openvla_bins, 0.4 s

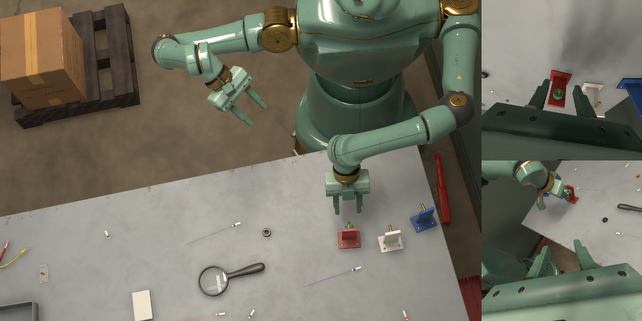R 37 -121 1728, 66 59 46, -62 77 -11, 46. L 284 127 1789, 13 73 67, 99 -8 -10, 46. Base. Camera 1818, -13 -37 -92

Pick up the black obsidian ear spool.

131 200 138 151 129 176 107 124 95 117 128 128 128 106 128 128 128
